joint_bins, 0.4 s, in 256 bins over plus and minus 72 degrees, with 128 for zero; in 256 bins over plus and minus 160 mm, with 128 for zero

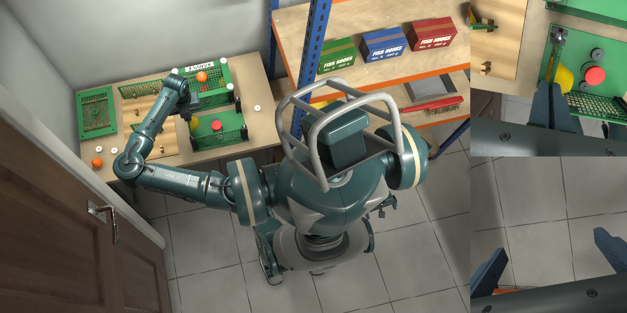R joints 22 34 -124 57 -131 32 -110, 56 -375 435, -29 -25 -92, -7 97 -24, 110. L joints 89 67 -92 104 89 -87 -143, 441 337 944, 0 0 -100, -2 -100 0, 3. Torso joints 395. Base. Camera -281 261 2205, 39 -4 -92, -22 -97 -5

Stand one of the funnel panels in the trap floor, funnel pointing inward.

128 127 128 127 129 127 127 255 121 127 125 126 123 136 128 0 130 128 128 128
